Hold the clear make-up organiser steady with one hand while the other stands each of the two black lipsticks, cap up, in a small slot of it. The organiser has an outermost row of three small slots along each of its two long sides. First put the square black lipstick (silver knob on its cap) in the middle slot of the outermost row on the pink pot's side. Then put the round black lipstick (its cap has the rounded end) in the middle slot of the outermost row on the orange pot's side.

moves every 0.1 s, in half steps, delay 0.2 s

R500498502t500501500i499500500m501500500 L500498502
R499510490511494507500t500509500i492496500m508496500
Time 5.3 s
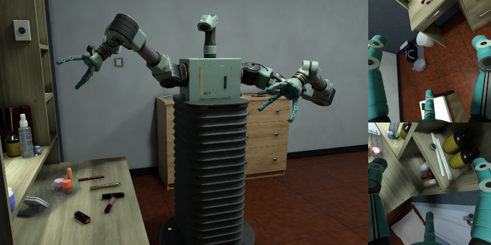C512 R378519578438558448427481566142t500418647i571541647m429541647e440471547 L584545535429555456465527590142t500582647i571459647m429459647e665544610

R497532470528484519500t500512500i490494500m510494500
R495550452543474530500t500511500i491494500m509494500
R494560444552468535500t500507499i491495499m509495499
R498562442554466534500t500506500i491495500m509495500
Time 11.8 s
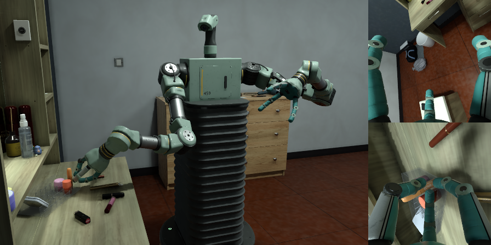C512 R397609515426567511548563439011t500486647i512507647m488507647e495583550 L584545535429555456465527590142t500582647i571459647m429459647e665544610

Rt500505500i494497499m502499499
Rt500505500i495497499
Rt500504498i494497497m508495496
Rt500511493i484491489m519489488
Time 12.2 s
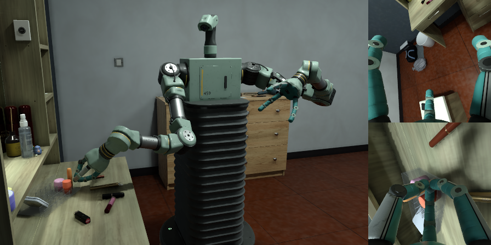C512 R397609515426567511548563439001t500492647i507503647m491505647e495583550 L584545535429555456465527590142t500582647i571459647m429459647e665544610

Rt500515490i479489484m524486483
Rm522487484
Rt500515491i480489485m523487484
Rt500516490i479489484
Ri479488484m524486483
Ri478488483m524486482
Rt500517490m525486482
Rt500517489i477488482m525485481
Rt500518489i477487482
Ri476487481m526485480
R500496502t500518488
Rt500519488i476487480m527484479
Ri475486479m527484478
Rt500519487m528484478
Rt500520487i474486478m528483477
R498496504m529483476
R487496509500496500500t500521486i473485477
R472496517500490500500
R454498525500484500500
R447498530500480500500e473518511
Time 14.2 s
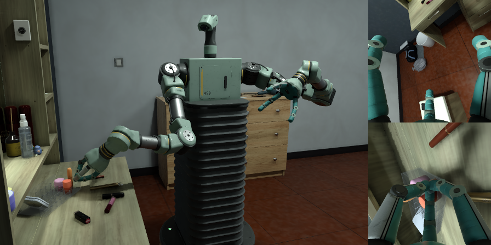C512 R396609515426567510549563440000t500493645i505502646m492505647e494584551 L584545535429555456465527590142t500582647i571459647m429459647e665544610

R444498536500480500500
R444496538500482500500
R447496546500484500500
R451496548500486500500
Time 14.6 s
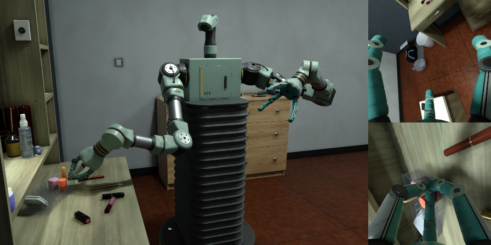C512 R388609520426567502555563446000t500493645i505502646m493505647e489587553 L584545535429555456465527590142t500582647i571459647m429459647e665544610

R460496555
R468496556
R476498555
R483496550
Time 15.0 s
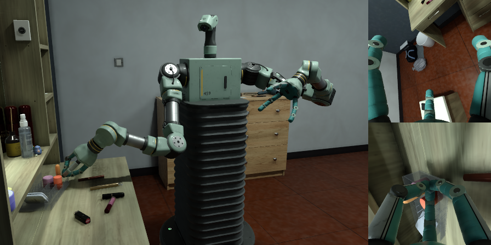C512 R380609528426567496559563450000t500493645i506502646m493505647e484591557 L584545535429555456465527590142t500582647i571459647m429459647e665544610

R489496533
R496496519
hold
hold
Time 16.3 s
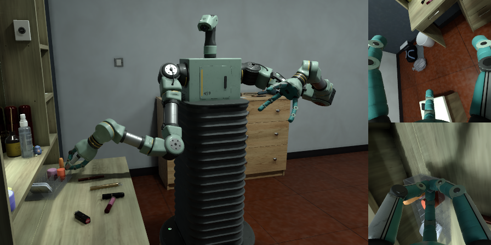C512 R377609548426567509549563440000t500493645i506502646m493505646e484593560 L584545535429555456465527590142t500582647i571459647m429459647e665544610

R535496565500530500500
R541496562500530500500
R546498557500528500500
R550498553500528500500e545484491
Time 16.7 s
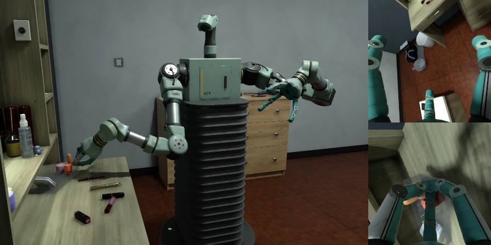C512 R383609559429567522539563433000t500493645i506502646m493505646e490593560 L584545535429555456465527590142t500582647i571459647m429459647e665544610

R554498551502528500500
R557498546502528500500
R559498542502526500500
R558498538500524500500
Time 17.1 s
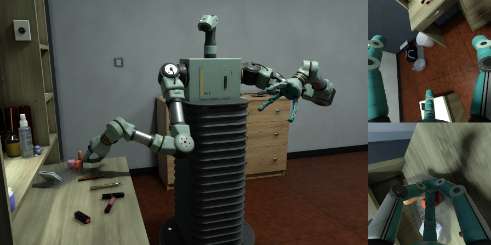C512 R392609568433567533527563427000t500493645i506502646m493505646e498591559 L584545535429555456465527590142t500582647i571459647m429459647e665544610

R554498532500522498500
R545498527500518500500
R528498517500512500500
hold
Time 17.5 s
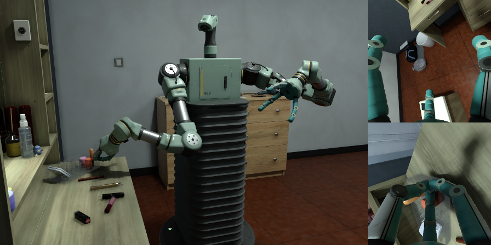C512 R402609574438567542517563424000t500493645i506502646m493505646e505589560 L584545535429555456465527590142t500582647i571459647m429459647e665544610

R502496504
hold
hold
Re503492492
Re511470471
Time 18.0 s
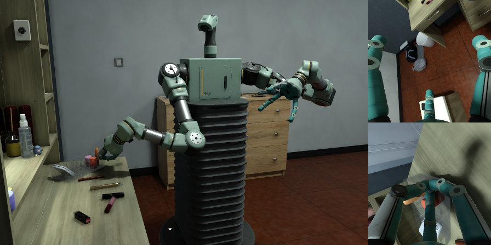C512 R405609576440567544514563424000t500493645i506502646m493505646e506588560 L584545535429555456465527590142t500582647i571459647m429459647e665544610

Re519446448
Re521426431
Re516416428
Re510410426
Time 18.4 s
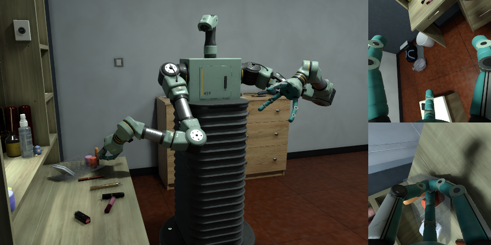C512 R405609576440567544514563424000t500493645i506502646m493505646e508582553 L584545535429555456465527590142t500582647i571459647m429459647e665544610

Re502406429
Re495404432
Re487402437
Re479400440
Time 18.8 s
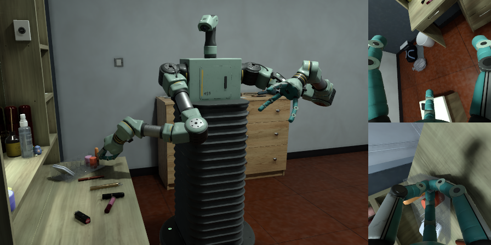C512 R405609576440567544514563424000t500493645i506502646m493505646e509566541 L584545535429555456465527590142t500582647i571459647m429459647e665544610

Re470398443
Re462400448
R500498504500502500500e457404454
R508498517500512500500e462424466
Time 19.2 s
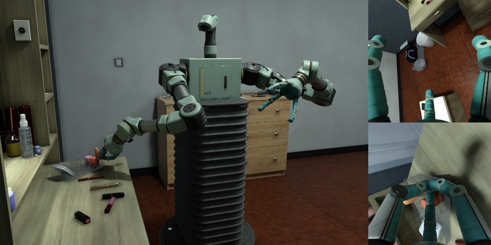C512 R405609575440567544514563424000t500493645i506502646m493505646e504550531 L584545535429555456465527590142t500582647i571459647m429459647e665544610

R519498530500522500500
R530498539500528498500
R540496540500526498500
R548496535500522500500
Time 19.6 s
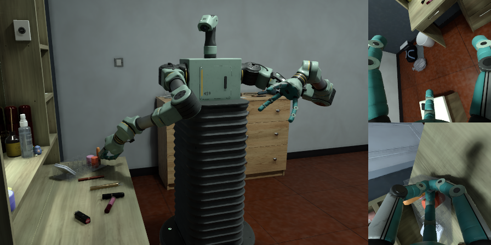C512 R407609579444567549507563423000t500493645i506501646m493505646e499540527 L584545535429555456465527590142t500582647i571459647m429459647e665544610

R556498530502516500500
R561498524e552494515
R562498517e558492518
R564498513500502500500
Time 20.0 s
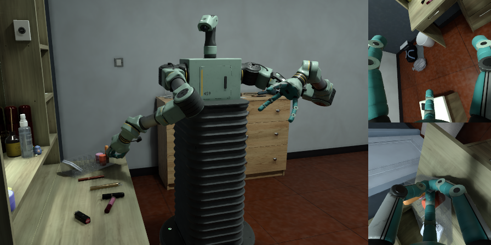C512 R417609584450567555499563423000t500493646i506501646m493505646e504539528 L584545535429555456465527590142t500582647i571459647m429459647e665544610

R564498513
R564498513500500500500
R562498514500498498500e563490529
R560498516500496498500e557480526
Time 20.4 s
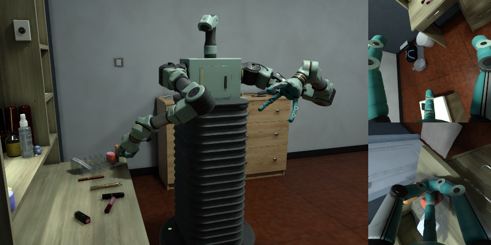C512 R428609585450566555498563423000t500493645i506502646m493505646e516538532 L584545535429555456465527590142t500582647i571459647m429459647e665544610

R556498516e553474523
R552498515500496500500
R542498514
R525498509
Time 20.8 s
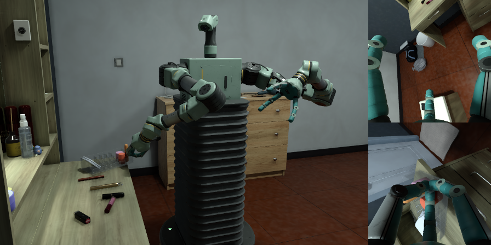C512 R438609587449567554500563422000t500493645i506502646m493505646e525535536 L584545535429555456465527590142t500582647i571459647m429459647e665544610

R511498507
hold
hold
hold
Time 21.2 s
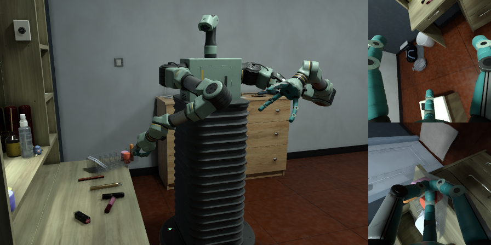C512 R442609588449567554500563422000t500493645i506502646m493505646e529534539 L584545535429555456465527590142t500582647i571459647m429459647e665544610

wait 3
R496500502
hold
hold
R496498502t500520487i474486479m527484478 Lt500499500i499500500m501501500
Rt500510494i487493491m514491491 Lt500491500i492505500m508505500
Rt500499500i499500500m500500501 Lt500488500i490506500m510506500
Rt500498500i501501500m499501500 Lt500489500i490506500m510505500
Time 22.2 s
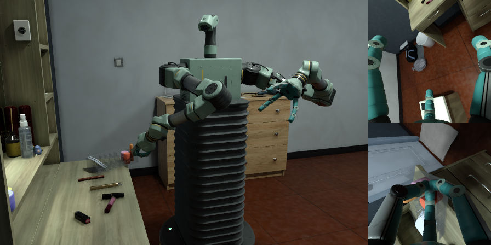C512 R441609588449567554500563422000t500493646i506502646m493505647e529534538 L584545535429554456465527590142t500579647i568460647m432461647e665544610

Rt500498500i502502500m498501500 Lt500492500i491505500m510505500
Rt500497500i503502500m498501499 Lt500494500i490506500m510505500
Rt500493500i507505500m495503499 Lt500495500i490505500m509506500
Rt500493500i507506500 Lt500495500i490505500m509506500
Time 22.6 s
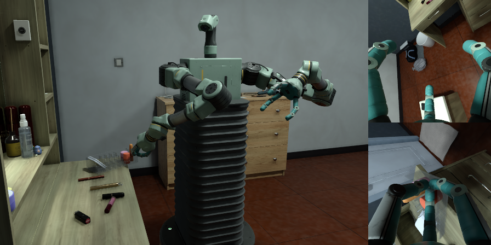C512 R441609588449567554500563422005t500490646i509503646m490506647e529534538 L584545535429555456465527590112t500566647i555468647m445468647e665544610

Rt500496500i505504500m496502500 Lt500493500i490506500m510506500
Ri502502500 Lt500492500i490506500m510506500
Lt500491500i490506500m510506500
Lt500492500i490506500m510506500
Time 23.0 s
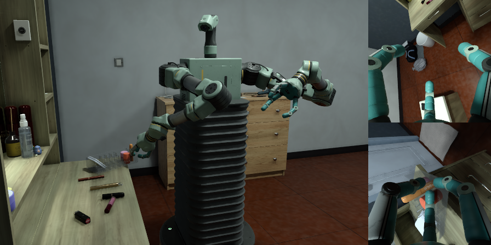C512 R441609588449567554500563422018t500483646i515508646m486509646e529534538 L584545535429554456465527590089t500558647i543475647m457475647e665544610

Lt500492500i490506500m511506500
Lt500491500i489506500m511506500
Lt500489500i489506500m511506500
Lt500488500i489507500m511506500
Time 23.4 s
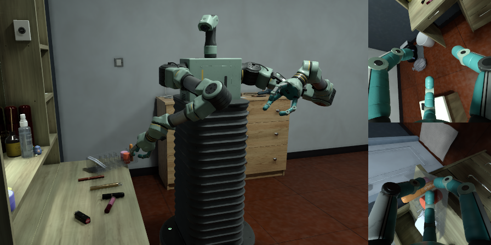C512 R441609588449567554500563422018t500483646i515508646m485509647e529534538 L584545535429554456465527590063t500547647i531482647m469482647e665544610

Lt500487500i490506500m510506500
Lt500487499i495503499m505503499
Lt500487499i496502499m504502499
Lt500497499i495503498m505503498
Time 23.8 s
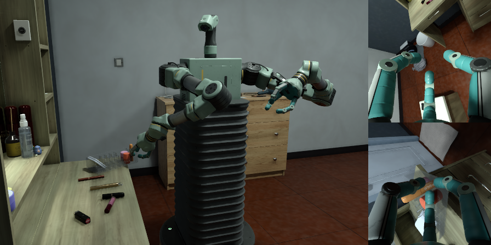C512 R441609588449567554500563422018t500483646i515508646m485509647e529534538 L584545535429554456465527590035t500531647i520489647m480489647e665544610

Lt500492497i486508494m514508494
Lt500496500i500500501m500500501
Lt500498501i504498502m496498502
Lt500499502
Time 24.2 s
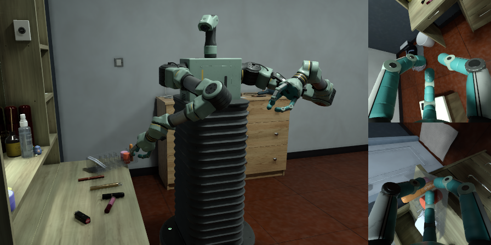C512 R441609588449567554500563422018t500483646i515508646m485509647e529534538 L584545535429554456465527590015t500522645i511494644m489494644e665544610

hold
hold
hold
hold
hold
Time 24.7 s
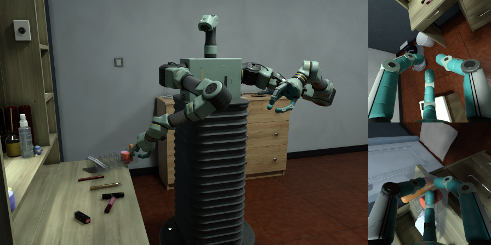C512 R441609588449567554500563422018t500483646i515508646m485509647e529534538 L584545535429555456465527590025t500521647i518490647m482490647e665544610

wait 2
Le504490502
Le511472507
Le515456510
Le515448510
Le515450512
Le513450511
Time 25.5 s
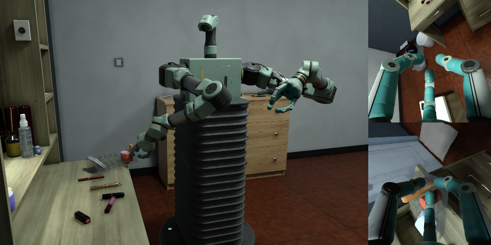C512 R441609588449567554500563422018t500483646i515508646m485509647e529534538 L584545535429555456465527590025t500521647i518490647m482490647e668538612

Le511450509
Le509452507
R502492498 L473500509504502504500
R511480489 L436506521513504511500e493488473
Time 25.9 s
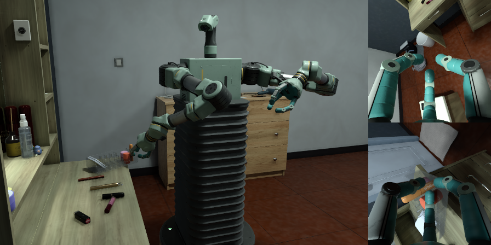C512 R441609588449567554500563422018t500483646i515508646m485509647e529534538 L584545535429554456465527590025t500521647i518490647m482490647e670529614

R518466480 L399512533522508518500
R524452475e525438511 L383514539526508521500
R518446466498498496500e517422504 L377514539528508521500
R509444455497496492500 L377514539528508521500
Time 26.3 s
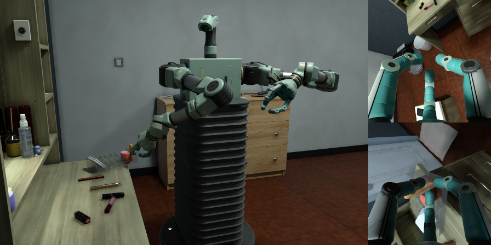C512 R444606585449567554501563422018t500483646i515508646m485509647e532529540 L574547539424553462466517592025t500521647i518490647m482490647e667529607

R493454432492492483500e476412482 L377516539528510519500
R474464410487488475500e440406466 L377516539528510519500
R460476388482484468500e409396453 L377516539530510519500
R449482377482482464500e388400454 L377514539530510519500
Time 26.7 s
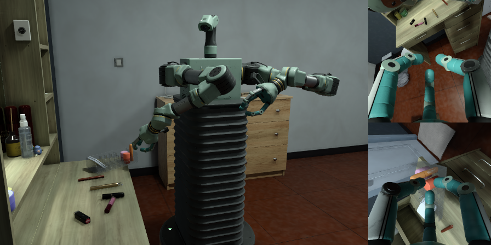C512 R445597576451571550506561421018t500483646i515508646m485509647e529513537 L553549546417549475469497595025t500521647i518490647m482490647e660534595

R446484369480480464500e383404462 L379516539530510517500
R448484369478478464500 L380514541530510517500
R452478368476478464500 L380514541530510515500
R454474368476478466500 L382516541530512515500
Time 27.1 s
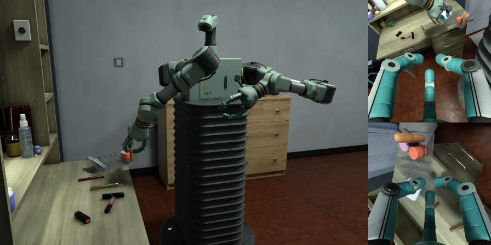C512 R437594555463585537526548416018t500483646i515508646m485509647e509496531 L533552553411544488476477594025t500521647i518490647m482490647e648541582

R458468368474478467500 L382516541530512513500
R460466368475476469500e396444503 L381516539530512513500
R462460369473476471500e392450508 L381514539532512513500
R462456369473476473500 L380516541531512511500
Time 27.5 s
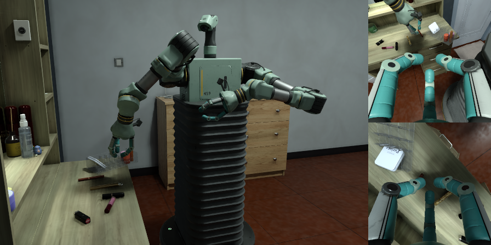C512 R429591532477595520545529416018t500483646i515508646m485509647e490485530 L513555560407537502485459590025t500521647i518490647m482490647e632550571

R462452371473478473500 L382516541531514511500
R464448371473478473500 L382516541531514509500
R464446373471478475500 L384516541531514509500
R466442375471478477500e401504511 L382514541531514509500
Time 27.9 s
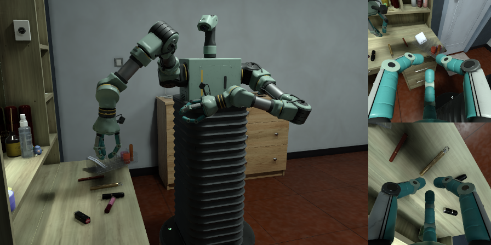C512 R422584508492600503559508420018t500483646i515508646m485509647e473479532 L492558567406530516495442581025t500521647i518490647m482490647e612559566

R467438377469478477500e410520506 L384514541531514507500e381536495
R467434379469478477500e423544496 L382514541531516507500e379532501
R467434383470480479500e434568487 L386516540531514505500
R470434389472480481500e432580489 L391514538529514505500
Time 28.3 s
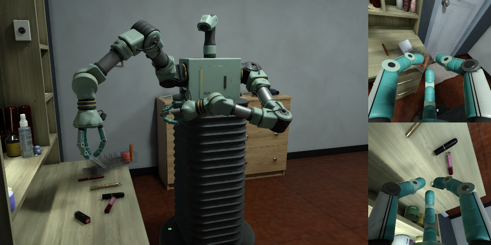C512 R416575486506599486569486429018t500483646i515508646m485509647e458481534 L472561575407522529504427569025t500521647i518490647m482490647e591566565

R476442406474484485500e433580491 L409512532525512503500
R486460443483488490500e449558497 L442504522
hold
hold
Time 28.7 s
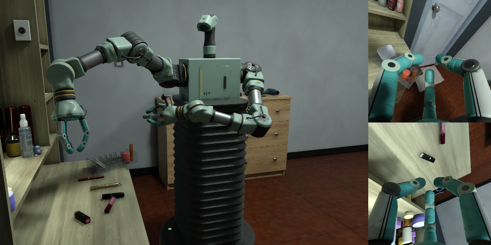C512 R411565467519594473574468440018t500483646i515508646m485509647e447492533 L454564581409514540511417555025t500521647i518490647m482490647e574571568

hold
hold
L500498502500500500500
L500498502
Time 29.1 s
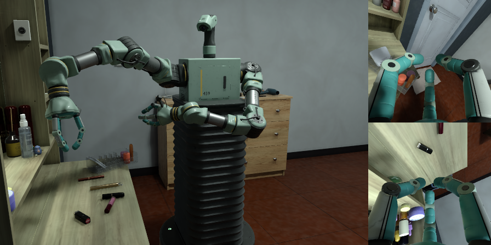C512 R411563465520594471574466442018t500483646i515508646m485509647e447493533 L452564582410514541512417554025t500521647i518490647m482490647e573571568

R503498506
hold
hold
hold
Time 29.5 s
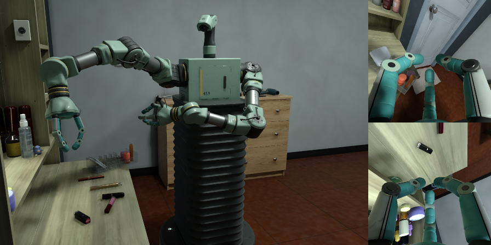C512 R410564466521594471574466442018t500483646i515508646m485509647e447492533 L452564582410514541512417554025t500521647i518490647m482490647e573571568

hold
hold
Rt500513497i508505500m493504500
Rt500520489
Rt500523484i508505500m492504500
